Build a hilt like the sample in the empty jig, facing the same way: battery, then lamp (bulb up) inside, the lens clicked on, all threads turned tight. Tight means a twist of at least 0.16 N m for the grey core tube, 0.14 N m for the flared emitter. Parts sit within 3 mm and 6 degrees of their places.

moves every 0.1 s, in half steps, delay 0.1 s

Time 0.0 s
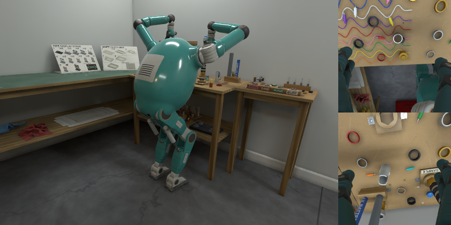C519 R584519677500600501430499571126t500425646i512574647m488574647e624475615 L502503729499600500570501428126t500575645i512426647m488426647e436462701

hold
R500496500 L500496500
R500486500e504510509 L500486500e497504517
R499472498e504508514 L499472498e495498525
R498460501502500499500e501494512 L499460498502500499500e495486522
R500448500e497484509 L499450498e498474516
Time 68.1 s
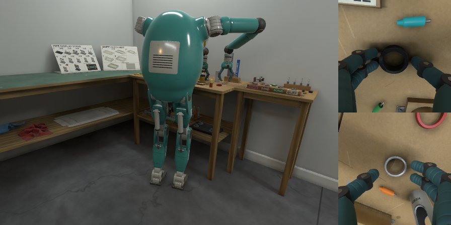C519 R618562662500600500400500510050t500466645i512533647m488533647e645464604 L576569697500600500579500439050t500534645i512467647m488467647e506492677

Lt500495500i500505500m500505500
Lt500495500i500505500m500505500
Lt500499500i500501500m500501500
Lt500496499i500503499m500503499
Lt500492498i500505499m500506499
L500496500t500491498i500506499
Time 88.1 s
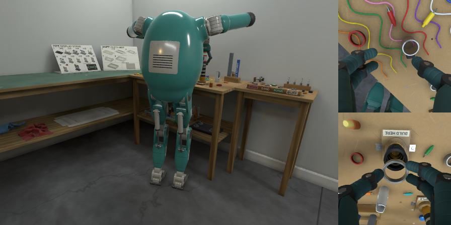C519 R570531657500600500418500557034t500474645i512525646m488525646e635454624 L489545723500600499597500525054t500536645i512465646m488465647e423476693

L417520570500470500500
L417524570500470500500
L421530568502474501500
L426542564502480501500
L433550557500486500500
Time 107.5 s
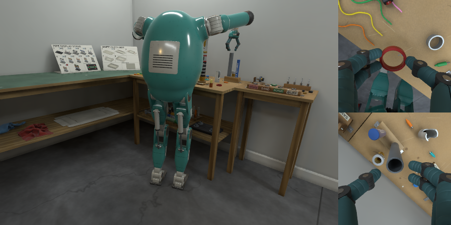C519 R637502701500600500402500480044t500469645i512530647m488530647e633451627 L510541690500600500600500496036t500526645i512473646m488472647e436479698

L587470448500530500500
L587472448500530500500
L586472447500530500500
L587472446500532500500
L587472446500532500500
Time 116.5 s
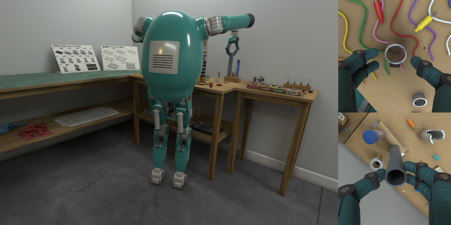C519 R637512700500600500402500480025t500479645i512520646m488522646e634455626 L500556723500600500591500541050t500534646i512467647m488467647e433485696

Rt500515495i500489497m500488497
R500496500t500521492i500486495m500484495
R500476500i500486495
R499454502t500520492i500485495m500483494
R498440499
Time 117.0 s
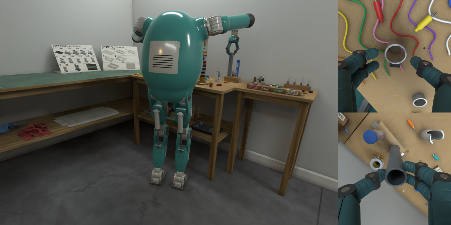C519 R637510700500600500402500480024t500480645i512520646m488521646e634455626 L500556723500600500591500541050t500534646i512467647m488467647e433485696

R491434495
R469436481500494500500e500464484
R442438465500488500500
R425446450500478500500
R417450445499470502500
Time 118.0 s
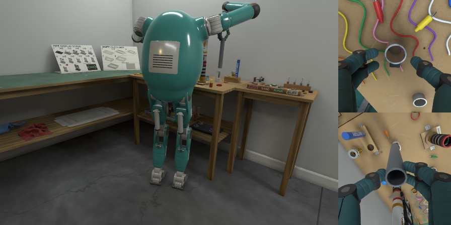C519 R608482681501600500414501449024t500480645i512520646m488521646e636441614 L500556723500600500591500541050t500534646i512467647m488467647e433485696

R411458442499466502500
R410458443499464502500
R409458445499466502500
R410464443497472501500
R416472446497478501500e477470514
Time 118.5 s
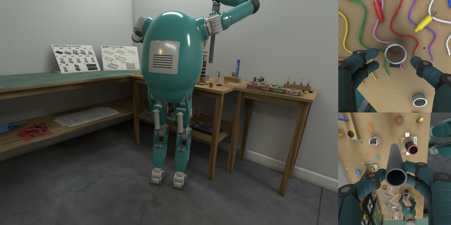C519 R584471665500600501434501425024t500480645i512520646m488521646e633434614 L500556723500600500591500541050t500534646i512467647m488467647e433485696

R436490459499486502500e482478510
R460506473499488502500e490488505 L500500500
R481510489499468502500e499506509
R494504499499440502500e502514513
R501500503499418502500
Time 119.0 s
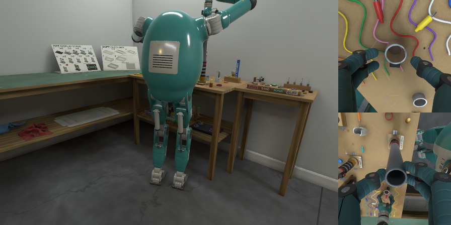C519 R569468656500600500451500413024t500480645i512520646m488521646e629430617 L500556723500600500591500541050t500534646i512467647m488467647e433485696

R500498500499408502500
R500500500499404502500e503516511
R500500500502402501500e500502500
R500500500502400501500e501504503
R498500499500402500500
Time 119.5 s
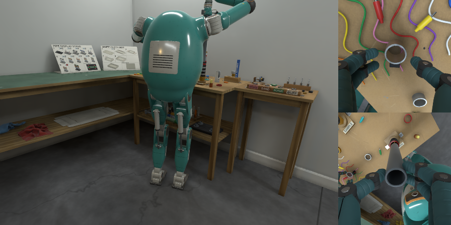C519 R569469656500600500532500405024t500480645i512520646m488521646e630434620 L500556723500600500591500541050t500534646i512467647m488467647e433485696

R500502500497410501500
R500496500500426500500
R500498500500456500500
hold
R500500500500498500500
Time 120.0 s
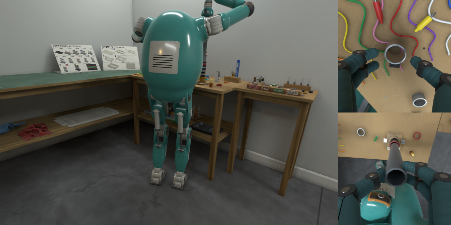C519 R569469656500600500586500449024t500480645i512520646m488521646e630438624 L500556723500600500591500541050t500534646i512467647m488467647e432485696

hold
hold
R497508501
R497514501
R497510501
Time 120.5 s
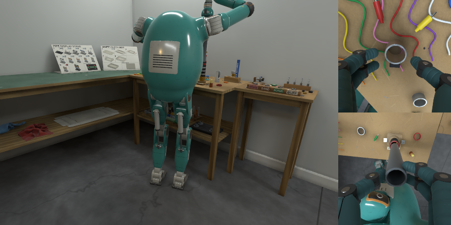C519 R569469656500600500586500449024t500480645i512520646m488521646e630439624 L500556723500600500591500541050t500534646i512467647m488467647e432485696

R500502500503500499500
R500500500
R500500500500500500500
hold
R500504500
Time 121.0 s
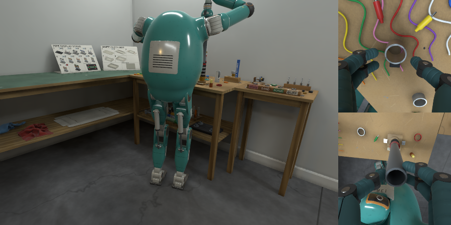C519 R569471656501600501586500450024t500480645i512520646m488521646e630439624 L500556723500600500591500541050t500534646i512467647m488467647e433485696

R500508500
R500510500
R500510500
R500512500
R501512498
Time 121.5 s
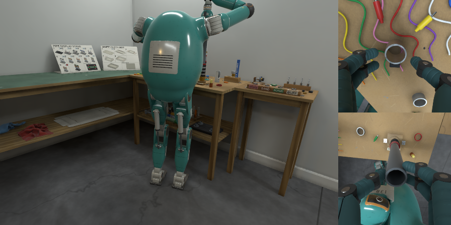C519 R568473656501600500586500450024t500480645i512520646m488521646e631440624 L500556723500600500591500541050t500534646i512467647m488467647e432485696

R501510498
R500510500
R500512500
R500498500
hold
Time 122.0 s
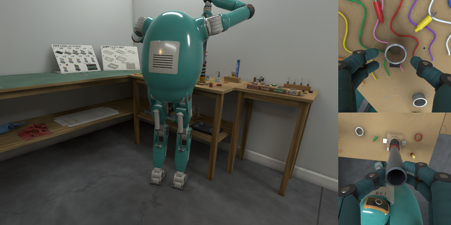C519 R569476656501600500586500450024t500480645i512520646m488521646e631442624 L500556723500600500591500541050t500534646i512467647m488467647e433485696

hold
hold
hold
hold
hold
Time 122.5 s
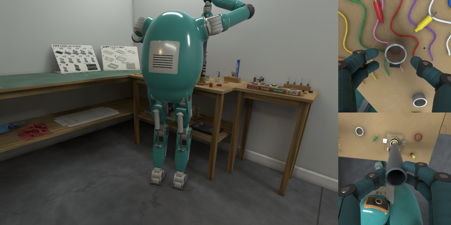C519 R569475656501600500586500450024t500480645i512520646m488521646e631442624 L500556723500600500591500541050t500534646i512467647m488467647e432485696

hold
hold
hold
R500494500
R500490500
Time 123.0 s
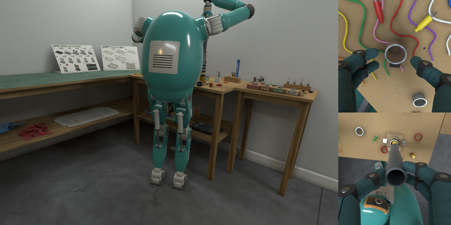C519 R569475656501600500586500450024t500480645i512520646m488521646e631442624 L500556723500600500591500541050t500534646i512467647m488467647e432485696

R498490499
hold
hold
hold
hold
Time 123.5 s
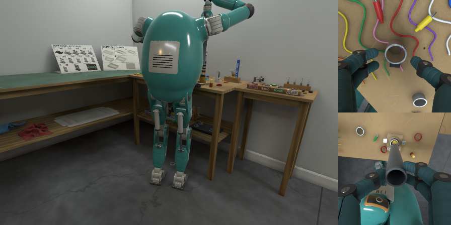C519 R568473656501600500586500450024t500480645i512520646m488521646e631441625 L500556723500600500591500541050t500534646i512467647m488467647e432485696

hold
hold
hold
hold
hold
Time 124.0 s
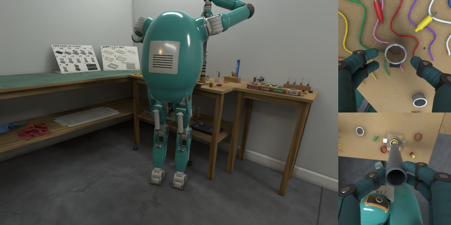C519 R568473656501600500586500450024t500480645i512520646m488521646e631441625 L500556723500600500591500541050t500534646i512467647m488467647e432485696

hold
hold
hold
hold
hold
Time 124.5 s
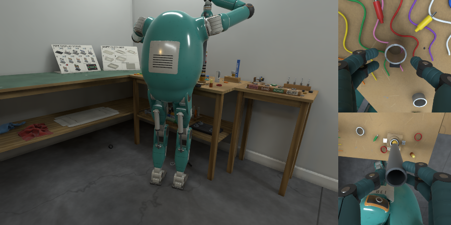C519 R568473656501600500586500450024t500480645i512520646m488521646e631441625 L500556723500600500591500541050t500534646i512467647m488467647e432485696

hold
hold
hold
hold
hold
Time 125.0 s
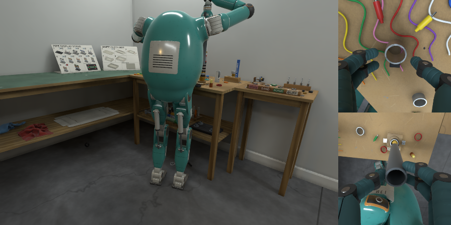C519 R568473656501600500586500450024t500480645i512520646m488521646e631441625 L500556723500600500591500541050t500534646i512467647m488467647e432485696

hold
hold
R500504500
R498508499
R498510499
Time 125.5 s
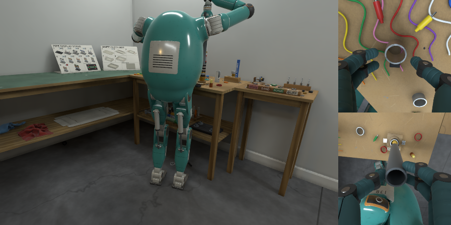C519 R568474656501600500586500450024t500480645i512520646m488521646e631441625 L500556723500600500591500541050t500534646i512467647m488467647e432485696

R500510500
R500510500
R500510500
R500512500
R500512500
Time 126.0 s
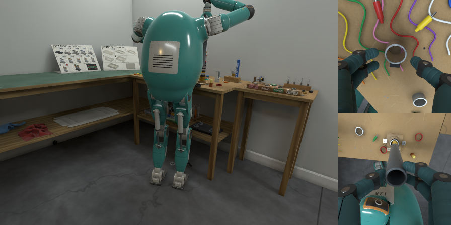C519 R568477656501600500586500450024t500480645i512520646m488521646e631442625 L500556723500600500591500541050t500534646i512467647m488467647e432485696

R500510500
R500510500
R500512500
R500512500
R500510500
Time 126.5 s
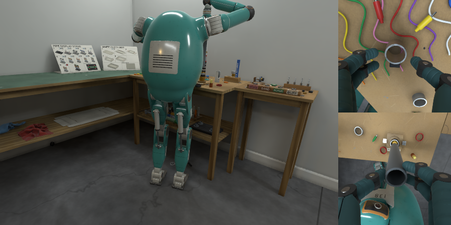C519 R568480656501600500586500450024t500480645i512520646m488521646e632444625 L500556723500600500591500541050t500534646i512467647m488467647e432485696

R500510500
R500510500
R500510500
R500510500
R500512500
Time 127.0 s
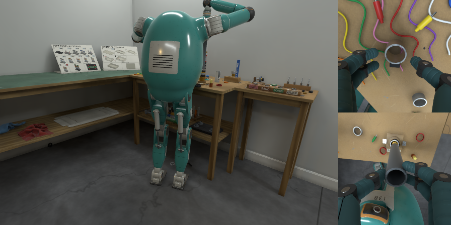C519 R568483656501600500586500450024t500480645i512520646m488521646e632446625 L500556723500600500591500541050t500534646i512467647m488467647e432485696

R500512500
R500512500
R500510500
R500510500
R500510500
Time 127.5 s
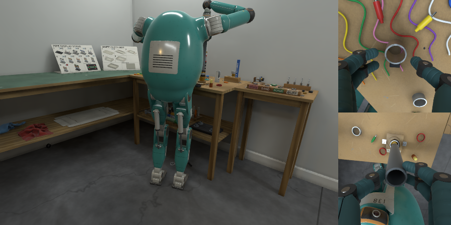C519 R568486656501600500586500450024t500480645i512520646m488521646e633447625 L500556723500600500591500541050t500534646i512467647m488467647e432485696

R500512500
R500512500e503500495
R500510500
R501508498
R499512497
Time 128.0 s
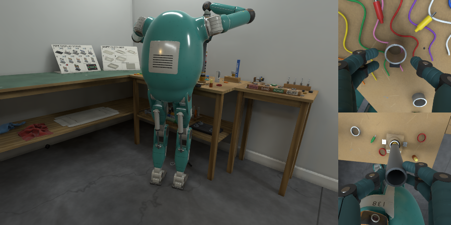C519 R568489656501600501586500450024t500480645i512520646m488521646e633448624 L500555723500600500591500541050t500534646i512467647m488467647e433485696

R500512500
R499510502
R500510500
R500510500
R500498500
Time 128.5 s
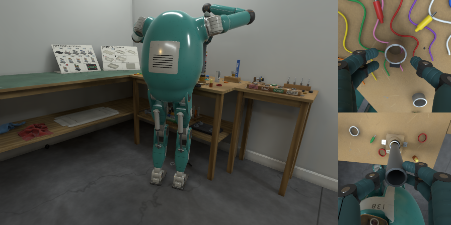C519 R568492656501600501586500450024t500480645i512520646m488521646e634450625 L500556723500600500591500541050t500534646i512467647m488467647e433485696

hold
R500500500
hold
hold
hold
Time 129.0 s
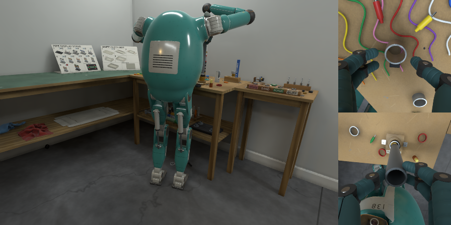C519 R568492656501600500586500450024t500480645i512520646m488521646e634450625 L500556723500600500591500541050t500534646i512467647m488467647e433485696

R500494500
R500490500
R500490500
hold
hold
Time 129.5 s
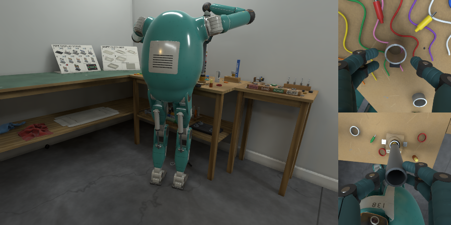C519 R568490656501600500586500450024t500480645i512520646m488521646e634449625 L500556723500600500591500541050t500534646i512467647m488467647e433485696

hold
R500502500
R502506501
R503508499
R503510499
R500510500
R500500500
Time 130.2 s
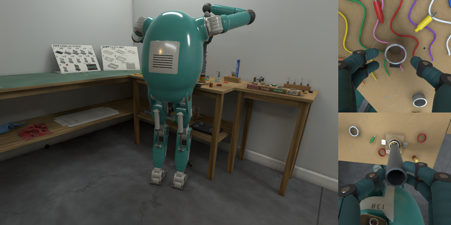C519 R569492656501600500586500450024t500480645i512520646m488521646e634450624 L500556723500600500591500541050t500534646i512467647m488467647e433485696

hold
R500500500
hold
hold
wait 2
R500494500
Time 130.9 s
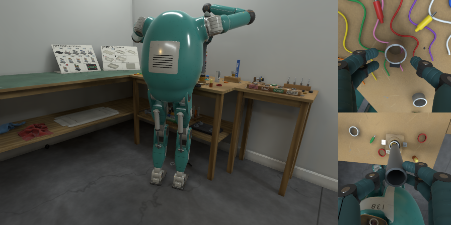C519 R569492656501600500586500450024t500480645i512520646m488521646e634450624 L500556723500600500591500541050t500534646i512467647m488467647e433485696

R500490500
R500490500
hold
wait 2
R500502500
R499506502
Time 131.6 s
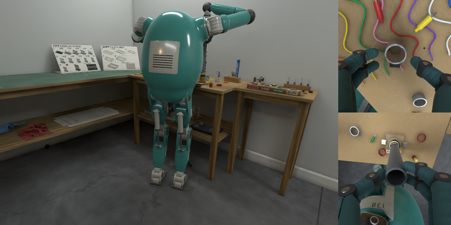C519 R569490656501600500586500450024t500480645i512520646m488521646e634449624 L500556723500600500591500541050t500534646i512467647m488467647e433485696

R497508501
R497510501
R500510500
R500500500
hold
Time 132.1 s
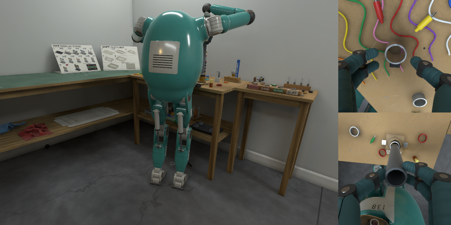C519 R568492656501600501586500449023t500480645i512520646m488521646e634450625 L500556723500600500591500541050t500534646i512467647m488467647e433485696

hold
hold
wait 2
R500498500
R500494500
R500490500
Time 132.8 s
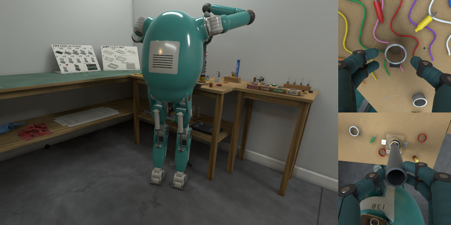C519 R568491656501600500586500450024t500480645i512520646m488521646e634450625 L500556723500600500591500541050t500534646i512467647m488467647e433485696

R500492500
hold
R500498500
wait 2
R501502498
R501508498
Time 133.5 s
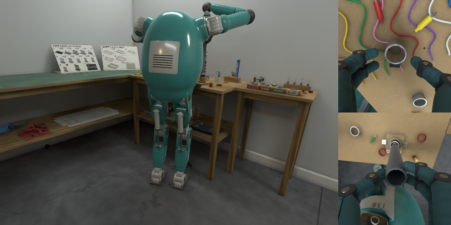C519 R568490656501600500586500450024t500480645i512520646m488521646e634450625 L500556723500600500591500541050t500534646i512467647m488467647e433485696

R501510498
R500510500
R500510500
R500500500
hold
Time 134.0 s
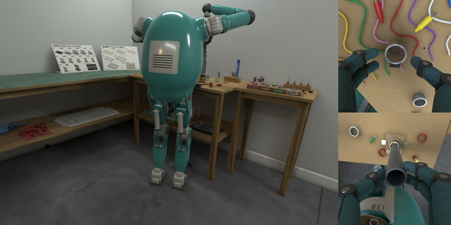C519 R568492656501600501586500449023t500480645i512520646m488521646e634450625 L500556723500600500591500541050t500534646i512467647m488467647e433485696

R500500500
hold
hold
hold
R500494500
R500490500
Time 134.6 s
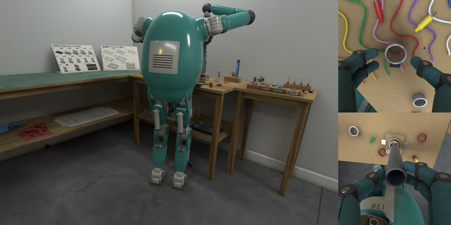C519 R568492656501600500586500450024t500480645i512520646m488521646e634450625 L500556723500600500591500541050t500534646i512467647m488467647e433485696

R500490500
hold
hold
hold
R500502500
R500506500
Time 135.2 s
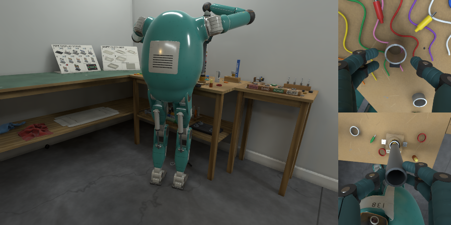C519 R568490656501600500586500450024t500480645i512520646m488521646e634450625 L500556723500600500591500541050t500534646i512467647m488467647e433485696

R502508501
R501510503
R500510500
R500500500
hold
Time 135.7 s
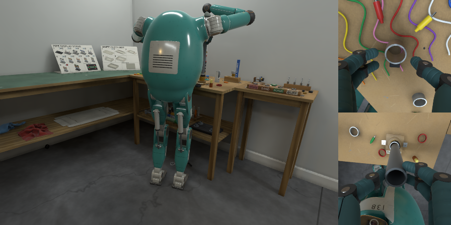C519 R569492656501600501586500449023t500480645i512520646m488521646e634451625 L500556723500600500591500541050t500534646i512467647m488467647e433485696

R500500500
hold
hold
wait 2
R500494500
R500490500
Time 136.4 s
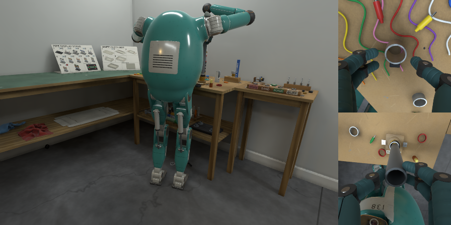C519 R569492656501600500586500450024t500480645i512520646m488521646e634451625 L500556723500600500591500541050t500534646i512467647m488467647e433485696

R500490500
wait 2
R500500500
hold
R498504499
R498508499
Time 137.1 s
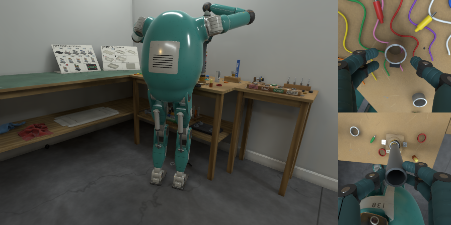C519 R569490656501600500586500450024t500480645i512520646m488521646e634450625 L500556723500600500591500541050t500534646i512467647m488467647e433485696

R498510499
R500510500
R500510500
R500498500
hold
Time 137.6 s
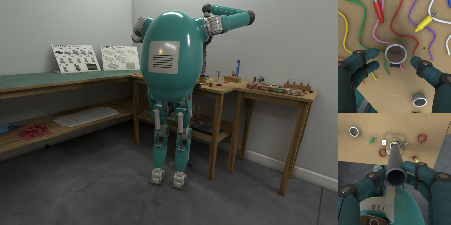C519 R568492656501600501586500449023t500480645i512520646m488521646e634451625 L500556723500600500591500541050t500534646i512467647m488467647e433485696

hold
hold
hold
hold
R500494500
R500490500
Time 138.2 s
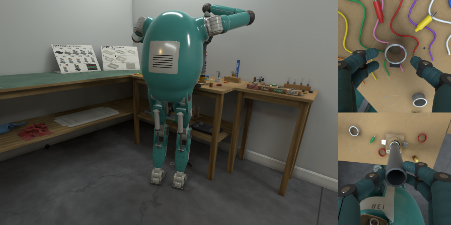C519 R568492656501600500586500450024t500480645i512520646m488521646e634451625 L500556723500600500591500541050t500534646i512467647m488467647e433485696

R500490500
hold
hold
hold
R500502500
R500506500
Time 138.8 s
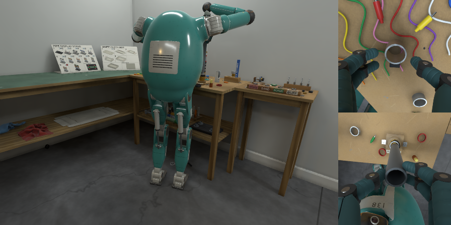C519 R568490656501600500586500450024t500480645i512520646m488521646e634450625 L500556723500600500591500541050t500534646i512467647m488467647e433485696

R501510498
R501510498
R500510500
R500500500
hold
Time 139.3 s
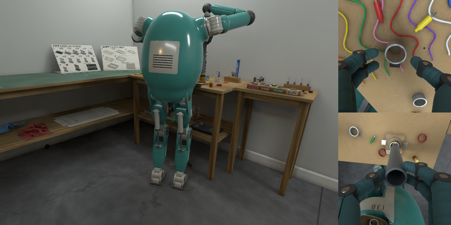C519 R568492656501600501586500449023t500480645i512520646m488521646e634451625 L500556723500600500591500541050t500534646i512467647m488467647e433485696

hold
hold
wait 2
R500494500
R500488500
hold
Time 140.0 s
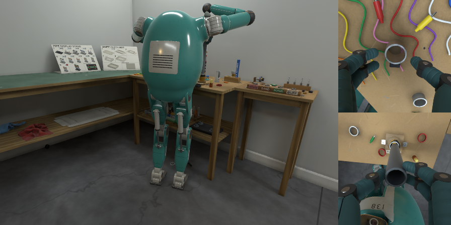C519 R569491656501600500586500450024t500480645i512520646m488521646e634451625 L500556723500600500591500541050t500534646i512467647m488467647e433485696

hold
hold
hold
R499504502
R499506502
R499510502
